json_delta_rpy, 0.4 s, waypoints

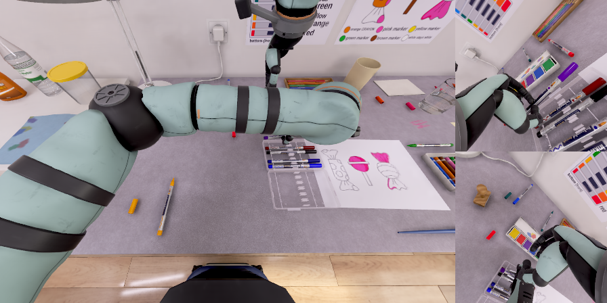R 598 -100 169, -42 2 -91, 90 -13 -42, 11, tips 14 23 90, 14 56 91, 5 36 63. L 560 -155 45, 0 0 -100, -99 -13 1, 1, tips 15 -28 91, 16 -45 92, 6 -38 53. Base. Head 0 33. Camera 293 -6 384, 54 0 -84, 0 -100 -1

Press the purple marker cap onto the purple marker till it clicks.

{"right": {"position": {"x": -2.9, "y": 5.7, "z": 2.7}, "rotation": {"roll": -0.3, "pitch": -0.2, "yaw": 0.0}, "thumb": {"thumb_x": 0.2, "thumb_y": -0.4, "thumb_z": 0.3}, "index": {"index_x": 0.0, "index_y": 0.6, "index_z": -0.3}, "middle": {"middle_x": 0.0, "middle_y": 0.0, "middle_z": -0.1}}, "left": {"position": {"x": -2.1, "y": 4.7, "z": 2.9}, "rotation": {"roll": -0.2, "pitch": -0.1, "yaw": 0.0}, "grip": 0.00, "thumb": {"thumb_x": 1.1, "thumb_y": -6.8, "thumb_z": -3.0}, "index": {"index_x": 1.0, "index_y": 6.7, "index_z": -4.2}, "middle": {"middle_x": 0.0, "middle_y": -0.1, "middle_z": 0.0}}, "base": {"forward": 7.2, "left": -22.4, "turn_left": 0.1}}
